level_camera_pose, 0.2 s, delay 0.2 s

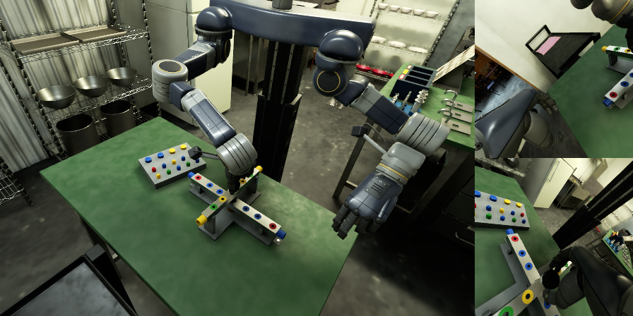R 24 550 539, 1 100 0, 15 0 99, 42, tips 15 18 124, 24 76 126, 7 75 126, -10 41 66, -22 39 60. L 277 469 349, -1 100 0, 75 1 66, 37, tips 15 -21 125, 23 -72 125, 6 -73 125, -10 -40 66, -21 -39 60. Base. Camera 1527, 4 64 77, 100 -6 0
R506637385501600500515500599042t500500500i500500500m500500500r500500500l500500500 L569617337499600500575501566037t500500500i500500500m500500500r500500500l500500500 B500500500

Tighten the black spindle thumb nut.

R506638385501600500516500599033t500505500i500494500m500495500 Lt500501500
